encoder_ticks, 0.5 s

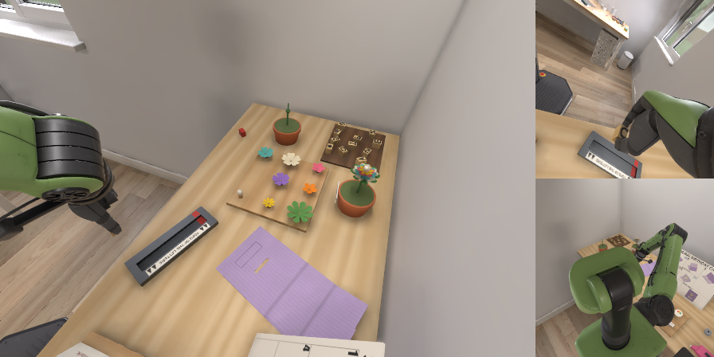R joints -52 126 86 43 62, 459 -398 187, 2 -9 -100, 28 96 -8, 11, tips 15 29 125, 15 66 125, 6 45 64, -10 42 58. Torso joints 752. Base. Camera 363 -756 565, 60 30 -74, 44 -90 -1
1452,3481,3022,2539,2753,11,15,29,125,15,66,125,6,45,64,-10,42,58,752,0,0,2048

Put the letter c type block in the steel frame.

1453,3481,3022,2540,2753,0,16,36,122,16,59,124,6,45,64,-10,42,58,694,0,0,2048
